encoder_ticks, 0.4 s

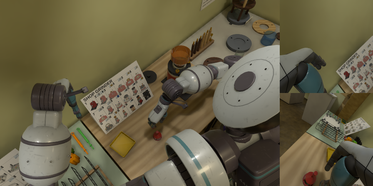R joints 83 27 -77 129 68 -69 -4, 394 144 147, 0 -1 -100, -17 99 -1, 15, tips 22 33 153, 23 83 154, 9 54 93. L joints 33 83 33 124 86 -95 30, 517 480 509, 0 0 -100, -100 0 0, 119, tips 21 14 152, 30 -130 154, 6 -130 154. Torso joints 448. Base. Camera -4 361 1208, 51 -18 -85, -45 -89 -9
2996,2350,1172,3519,2817,1260,2000,15,22,33,153,23,83,154,9,54,93,2419,2989,2421,3457,3025,966,2388,119,21,14,152,30,-130,154,6,-130,154,448,0,0,2048

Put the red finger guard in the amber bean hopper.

2978,2329,1145,3506,2815,1277,1948,16,22,32,153,23,83,154,9,55,93,2419,2989,2421,3457,3025,967,2388,119,21,14,152,30,-130,154,6,-130,154,448,0,0,2048
